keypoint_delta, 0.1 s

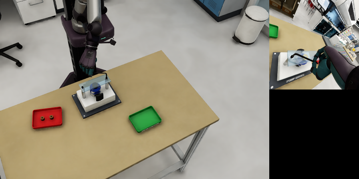R -170 1075 888, -8 99 -11, -17 -12 -98, 0, tips 18 39 105, 20 53 107, 7 45 63, -10 43 56, -22 42 51. Base. Camera 1255, 4 80 60, 100 -5 0

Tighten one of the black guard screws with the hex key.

R506500516498500506487498500t503510494i502488493m500500500r500500500l500500500 B500500500
